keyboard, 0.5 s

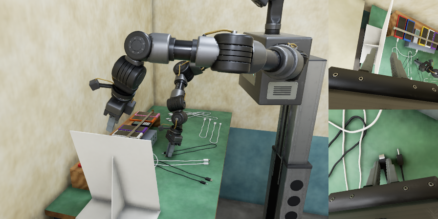R 24 716 1329, -27 96 -10, -35 0 94, 15. L -166 330 814, -33 87 35, 27 -27 92, 35. Base. Camera 732, 0 33 94, 100 0 0

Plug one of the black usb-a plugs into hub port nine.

R> r45 j1 x15
